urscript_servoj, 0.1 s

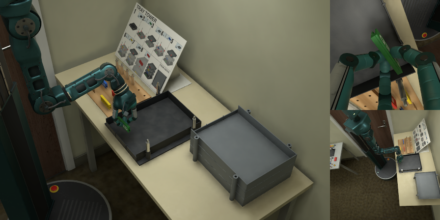R joints -33 -6 111 -30 -82 -133, 356 112 98, -5 -5 -100, -95 30 4, 5, tips 0 -7 150, 15 9 152, -6 4 151. Torso joints 783. Base. Camera 650 -1141 1363, -7 73 -68, 100 10 0
servoj([-0.5760, -0.0964, 1.9389, -0.5319, -1.4375, -2.3240])
rq_move(247)
set_thumb([0.000, -0.007, 0.150])
set_index([0.015, 0.009, 0.152])
set_middle([-0.006, 0.004, 0.151])
set_torso([0.783])
set_base([0.000, 0.000, 0.0000])

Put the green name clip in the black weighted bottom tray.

servoj([-0.4941, -0.1633, 1.9269, -0.5035, -1.3254, -2.3623])
rq_move(255)
set_thumb([0.000, 0.002, 0.144])
set_index([-0.006, -0.003, 0.140])
set_middle([0.010, -0.005, 0.139])
set_base([0.000, 0.000, -0.0001])
